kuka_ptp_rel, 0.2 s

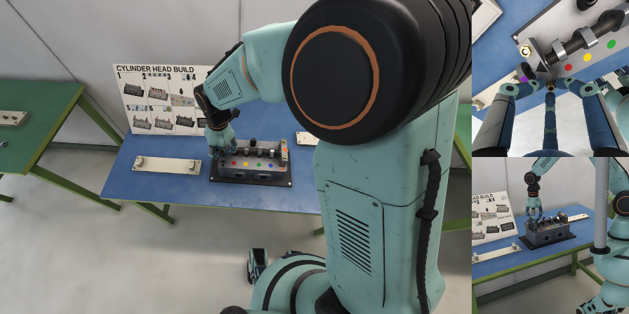R joints -37 27 104 -7 43 -167, 379 288 163, -1 -1 -100, -88 -48 1, 20, tips 0 -18 146, 15 9 146, -16 9 147. Torso joints 283. Base. Camera 38 215 736, 49 3 -87, 7 -100 0

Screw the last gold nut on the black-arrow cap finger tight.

PTP_REL {A1 0.01, A2 -0.01, A3 0.01, A4 0.01, A5 0.01, A6 0.25}
GRIP(12.9)
SET_thumb({thumb_x 0.0, thumb_y 5.1, thumb_z 0.0})
SET_index({index_x -3.8, index_y -1.7, index_z 0.1})
SET_middle({middle_x 4.7, middle_y -2.4, middle_z 0.0})
